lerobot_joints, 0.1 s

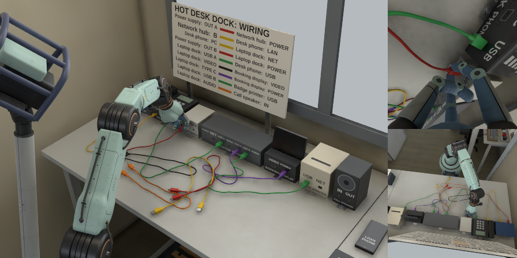R joints -26 28 69 -23 52 38, 637 236 43, 38 -5 -92, 92 -3 38, 19, tips 0 29 102, 12 0 147, -11 2 147. Torso joints 41. Base. Camera -495 -911 1179, 59 56 -58, 65 -75 -7
{"j1.pos": -26.3, "j2.pos": 28.3, "j3.pos": 69.3, "j4.pos": -22.7, "j5.pos": 52.2, "j6.pos": 38.0, "grip.pos": 13, "thumb_x.pos": 0.0, "thumb_y.pos": 28.6, "thumb_z.pos": 102.1, "index_x.pos": 11.8, "index_y.pos": 0.3, "index_z.pos": 147.2, "middle_x.pos": -11.3, "middle_y.pos": 1.8, "middle_z.pos": 146.6, "t1.pos": 41.3, "forward.pos": 0.0, "left.pos": 0.0, "turn_left.pos": 0.0}

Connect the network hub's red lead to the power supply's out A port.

{"j1.pos": -28.8, "j2.pos": 31.1, "j3.pos": 65.3, "j4.pos": -30.1, "j5.pos": 58.1, "j6.pos": 41.2, "grip.pos": 11, "thumb_x.pos": 0.0, "thumb_y.pos": 28.8, "thumb_z.pos": 102.7, "index_x.pos": -9.6, "index_y.pos": 1.0, "index_z.pos": 137.1, "middle_x.pos": 8.5, "middle_y.pos": 3.4, "middle_z.pos": 138.1, "t1.pos": 41.3, "forward.pos": 0.0, "left.pos": 0.0, "turn_left.pos": 0.0}
